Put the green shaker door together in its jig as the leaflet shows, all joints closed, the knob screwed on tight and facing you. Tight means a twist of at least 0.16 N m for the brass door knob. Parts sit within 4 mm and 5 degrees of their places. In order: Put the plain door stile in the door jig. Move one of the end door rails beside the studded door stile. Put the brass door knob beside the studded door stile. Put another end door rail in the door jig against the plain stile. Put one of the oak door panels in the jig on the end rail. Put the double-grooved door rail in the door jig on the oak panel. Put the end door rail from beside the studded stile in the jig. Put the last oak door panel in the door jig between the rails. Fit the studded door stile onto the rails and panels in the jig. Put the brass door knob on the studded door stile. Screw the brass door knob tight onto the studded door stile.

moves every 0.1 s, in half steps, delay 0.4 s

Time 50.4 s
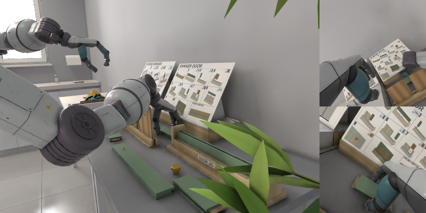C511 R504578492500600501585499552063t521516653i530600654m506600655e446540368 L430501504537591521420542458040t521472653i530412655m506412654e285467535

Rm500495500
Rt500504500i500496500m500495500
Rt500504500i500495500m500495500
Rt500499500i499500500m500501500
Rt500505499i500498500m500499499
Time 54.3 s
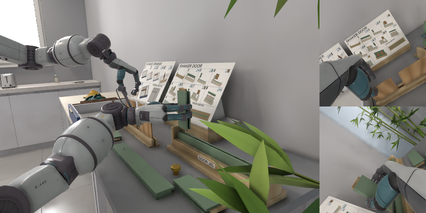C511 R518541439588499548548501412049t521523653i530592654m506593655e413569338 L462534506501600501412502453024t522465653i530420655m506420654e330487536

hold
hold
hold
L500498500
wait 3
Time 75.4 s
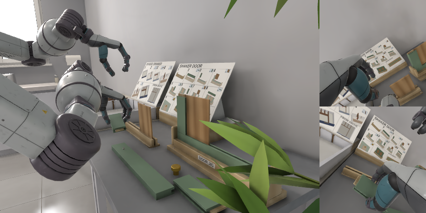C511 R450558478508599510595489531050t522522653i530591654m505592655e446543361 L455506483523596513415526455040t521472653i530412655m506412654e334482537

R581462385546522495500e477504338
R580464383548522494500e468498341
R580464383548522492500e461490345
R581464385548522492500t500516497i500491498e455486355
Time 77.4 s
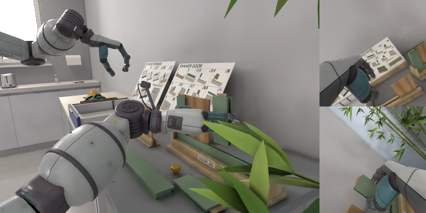C511 R540539395585514551552499414050t521522653i530591654m505592655e418565302 L455506483523596513415526455040t521472653i530412655m506412654e332482537

hold
hold
hold
hold
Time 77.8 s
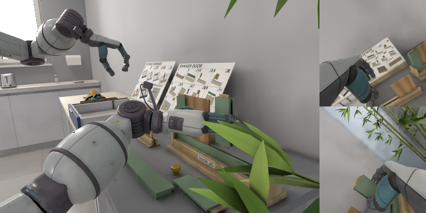C511 R541540395587514547548501412050t521522653i530591654m505592655e418566305 L455506483523596513415526455040t521472653i530412655m506412654e332482537

R498504501498500501500
R498508501497500503500
R498512501497500505500
R498510501499500504500
R498510501t502516498
R500510500
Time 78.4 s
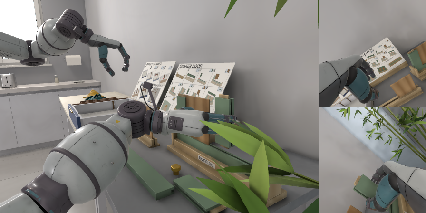C511 R541541395587514547548500412050t521522653i530591654m505592655e418566305 L455506483523596513415526455040t521472653i530412655m506412654e332482537

R500510500
R500510500
R500510500
R500510500e503498495
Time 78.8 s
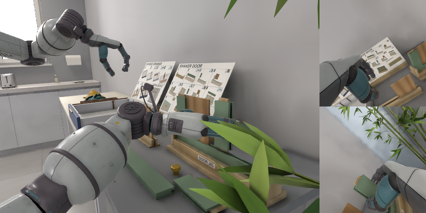C511 R541543395587517547548501412050t521522653i530591654m505592655e418566306 L455506483523596513415526455040t521472653i530412655m506412654e332482537

R500510500
R500508500
hold
R500500500
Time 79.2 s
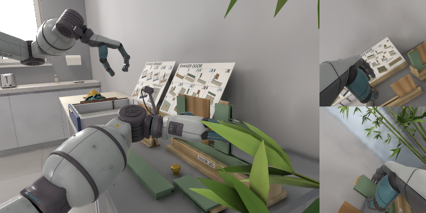C511 R541545395587517547548500412050t521522653i530591654m505592655e417566306 L455506483523596513415526455040t521472653i530412655m506412654e332482537

hold
hold
hold
hold
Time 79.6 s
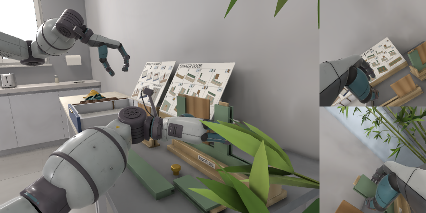C511 R541546395587517547548500412050t522522653i530591654m506592655e417566305 L455506483523596513415526455040t521472653i530412655m506412654e332482537

hold
Rt500512498i499494499m500496499
Rt500503500i500498500m500499500
Rt500499500i500501500m500501500
hold
Rt500499500i500501500m500501500
Ri500501500m500501500
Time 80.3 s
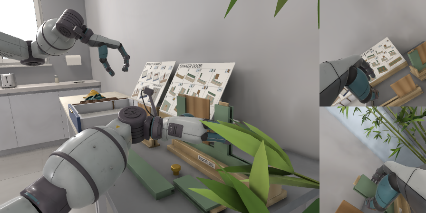C511 R541546395587517547548500412050t522521653i530592654m506592655e417566305 L455506483523596513415526455040t521472653i530412655m506412654e332482537

Rt500497500i500503500m500503500
Rt500494500i500507500m500507500
Rt500493500i500509500m500509500
hold
Rt500498500m500503500
hold
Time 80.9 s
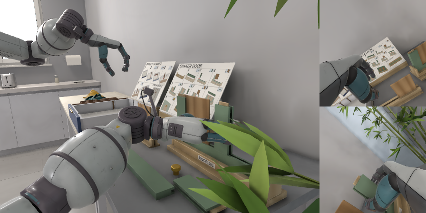C511 R541546395587517547548501412057t522518653i530595654m505596655e417566305 L455506483523596513415526455040t521472653i530412655m506412654e332482537

R499502498500496500500
R498508494500484500500
R496516487500470500500
R495524483501458498500
R493528483503452497500e476478403
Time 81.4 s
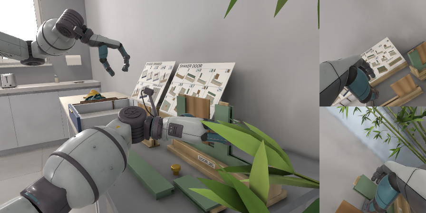C511 R541546395587517547548501412071t522512653i530603654m505603655e417566305 L455506483523596513415526455040t521472653i530412655m506412654e332482537

R491524492503460497500e471488436
R487514504502474499500e473500471
R484506517500486500500e476512505
R483504526e480518523
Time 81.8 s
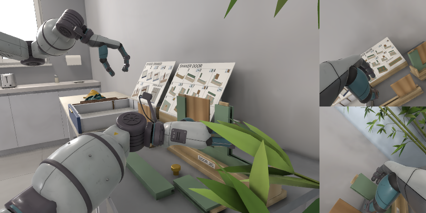C511 R540549394577516561562500422071t522512653i530603654m505603655e416563292 L455506483523596513415526455040t521472653i530412655m506412654e332482537

R484502530e487516527
R486498529e495510524
R486502529e497510524
R485500527e496510522
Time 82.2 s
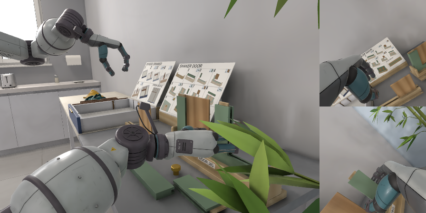C511 R537552395564515576577501436071t522512653i530603654m505604655e411563285 L455506483523596513415526455040t521472653i530412655m506412654e332482537

R486500525e497508518
R489498520e498506515
Re498502509
hold
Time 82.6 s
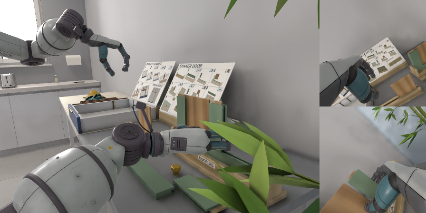C511 R534552401563515576577501436071t522512653i530603654m505604655e409565290 L455506483523596513415526455040t521472653i530412655m506412654e332482537

R500500500
Ri499499501
hold
Ri499499500
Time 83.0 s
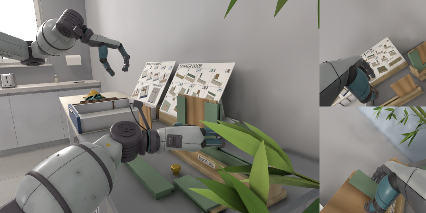C511 R532552405563515576577500436071t522512653i530604654m505604655e409567293 L455506483523596513415526455040t521472653i530412655m506412654e332482537

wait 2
Ri500499500
Re481514520
Re461526538
R499502502i501499500e450530550
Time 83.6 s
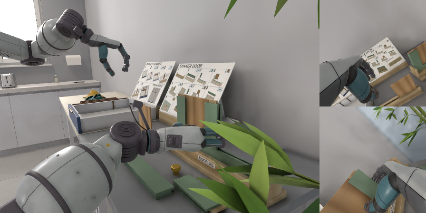C511 R532552405563515576577501436071t522512653i529604655m505604655e408567293 L455506483523596513415526455040t521472653i530412655m506412654e332482537

Re451526552
Re450524556
Re450524556
Re458518550
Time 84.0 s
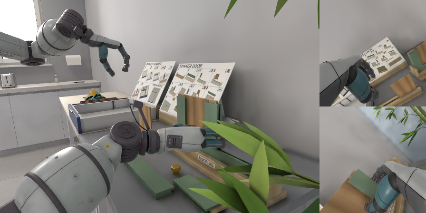C511 R532552405563515576577501436071t522512653i529603655m505604655e405569296 L455506483523596513415526455040t521472653i530412655m506412654e332482537

R498502501
hold
hold
Ri499498500
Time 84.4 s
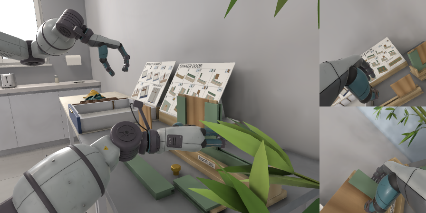C511 R532552405563515576577501436071t522512653i530604655m505604655e396574307 L455506483523596513415526455040t521472653i530412655m506412654e332482537

Rm501499499
hold
R493498492 L510508497499500502500t500495500i500504500m500503500
R479498473 L528528488497500505500t500493500i500506500m500505500
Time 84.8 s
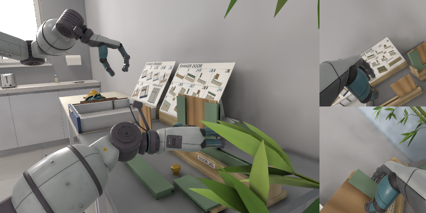C511 R532552405563515576577500436071t522512653i530604655m505604655e392575310 L455506483523596513415526455040t521472653i530412655m506412654e332482537

R464500456494502500500t500501500 L551552477493500512500i500506500m500505500
R457502452480504497500t500505500i500497500m500499501e472496446 L573576466491500517500t500496500i500504500m500505500
R463500461461508495500t500501500i500501500e491492446 L586586460489500520500t500497499i499503499m500501500
R478504473442510494500i500501500e517488458 L588592460491500519500t499500500i500501500m500501500
R489504484429512494500e532488474 L579578464492500515500t499500500m500501500
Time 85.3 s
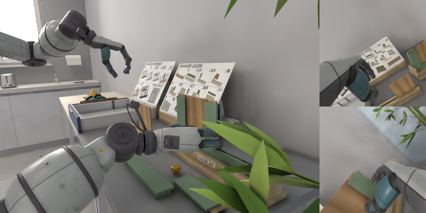C511 R529552401563515576577500436070t522512653i529602655m506603654e391575308 L458510482521597512414524455031t522467653i530417655m506416654e335483537

R494506487423514493500e541488484 L561562472493500512500
R492506488423514493500e541488492 L537540483496500507500
R492508488423514493500e540488495 L517518493
R492510488422512496500e541488492
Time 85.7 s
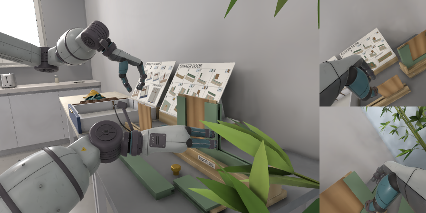C511 R523553394568534565573478435068t522514653i529602655m506602655e388574299 L474527474507600505412508453025t521464653i530420655m506418654e354491531

R494512485421506502500e546484485
R494514481424498512500e549476469
R497514476429486521500e558464450
R497518470437476533500e566452433
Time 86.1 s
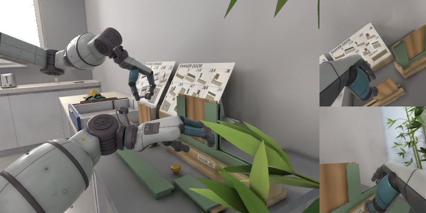C511 R522556390575555537566447447068t522514653i529602655m506602655e395572296 L481534470502600502412502453025t521465653i530419655m506420654e364495526

R499518467446466545500e574440420
R501514466458460554500e568440428
R501512468470456561500e548458457
R500514473479458563500e542468479
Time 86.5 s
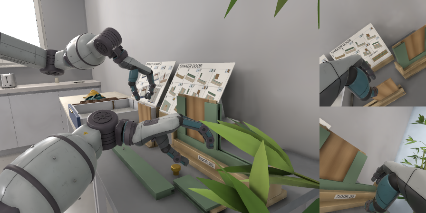C511 R521560384570572501571431487068t522514653i529602655m506602655e405567291 L481534471502600502412503453025t521465653i530419655m506420654e364495526

R501510477484460561500e558458483
R502506479487466554500
R503504482490476545500
R501504489496486530500
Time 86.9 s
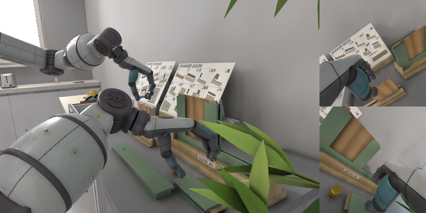C511 R519564377541591492589462525068t522513653i529602655m506602655e418557278 L481534470502600502412503453025t521465653i530419655m506420654e364495526

R501500498500494515500
hold
hold
R500500500500500500500
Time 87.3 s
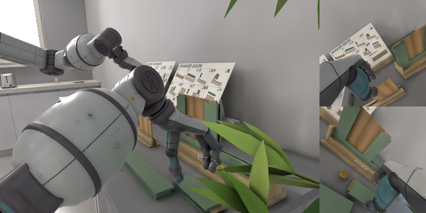C511 R518567373511599488589496546068t522513653i529602655m506602655e429548275 L481534471502600502412503453025t521465653i530419655m506420654e364495526

hold
hold
hold
R499518498 L500526500498500501500
R499536498501500502500 L500554500
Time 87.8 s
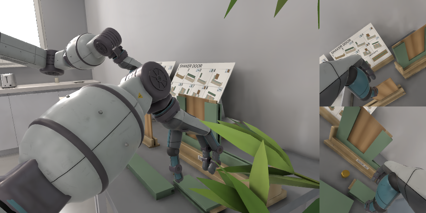C511 R518566373507599488588499548068t522513653i529602655m506602655e431547275 L481534471502600502412503453025t521465653i530419655m506420654e364495526

R498546499 L502578499498498501500e490530495
R500540500 L504574501
R500536500 L502570501
R500534500 L500560500
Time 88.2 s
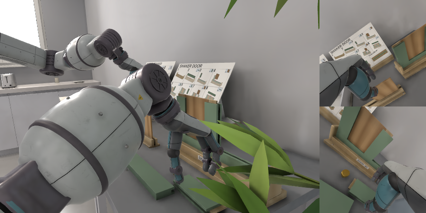C511 R518569373507599488588499548068t522513653i529602655m506602655e431547275 L481537471502600502412502453025t521465653i530419655m506420654e364496525

R500520500 L500536500
hold
R500500500
hold
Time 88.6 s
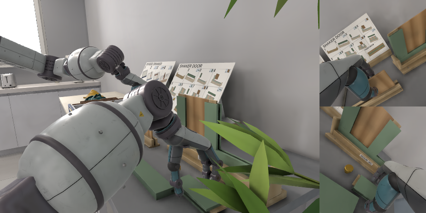C511 R518577373506599488588500548068t522513653i529602655m506602655e428549275 L481552471502600501412502452025t521465653i530419655m506420654e362502524

Rt500503500i500497500m499496500 Lt500496500i500505500m500503500
Rt500505500i500495500m499495500 Lt500495500i500506500m500505500
R500500500m500494500 Lt500495500i500506500m500505500
Rt499504500i500495500m500494500 Lt500495500i500507500m500505500
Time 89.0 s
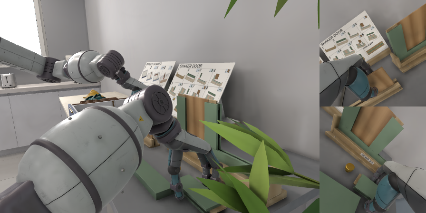C511 R518578373507599489588500548068t522513653i529602655m506602655e427550275 L481555471502600501412502453025t521465653i530419655m506420654e361504523

Rt499504500i500495500m500494500 Lt500495500i500506500m500505500
Rt500504500i500495500m500499500 Lt500495500i500507499m500505500
Rt500504500i500495500 Lt500495500i500507499m500505500
Rt500499500i500495500 Lt500495500i500503500m500505500
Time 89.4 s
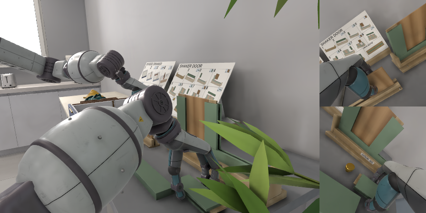C511 R518579373507599489588500548059t522518653i529598655m506596655e427550275 L481555471502600501412502452014t521460653i530426655m506425654e361504523

Rt500505499i500497499m500496499 Lt500500499i499500500m500505500
Rt501511499i500494499m500494499 Lt501495498i499504498m500501499
Rt501517497i500492498m500493498 Lt501489496i499508497m500501498
Rm500495499 Lt502483495i500511496m500503498
